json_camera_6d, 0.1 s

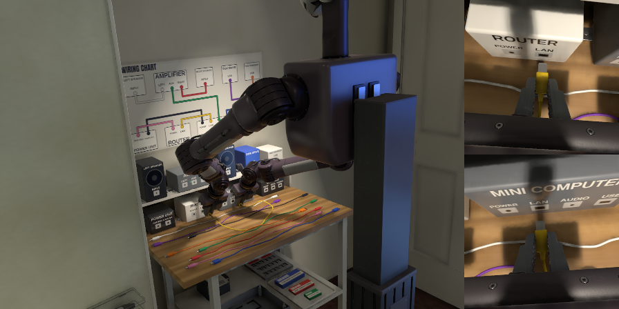R 30 212 1714, -25 69 68, 83 -21 52, 15. L -99 242 1634, -25 69 68, 83 -22 52, 15. Base. Camera 1565, -7 -96 -27
{"right": {"position": [0.030, 0.212, 1.714], "rotation": [-0.503, -0.692, 0.519, 0.827, -0.211, 0.520], "gripper": 0.015}, "left": {"position": [-0.099, 0.242, 1.634], "rotation": [-0.507, -0.691, 0.515, 0.825, -0.217, 0.521], "gripper": 0.015}, "base": [0.000, 0.000, 0.000]}

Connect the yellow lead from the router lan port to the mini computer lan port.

{"right": {"position": [0.029, 0.212, 1.716], "rotation": [-0.502, -0.692, 0.519, 0.828, -0.211, 0.520], "gripper": 0.000}, "left": {"position": [-0.099, 0.242, 1.635], "rotation": [-0.507, -0.691, 0.515, 0.825, -0.217, 0.521], "gripper": 0.000}, "base": [0.000, 0.000, 0.000]}
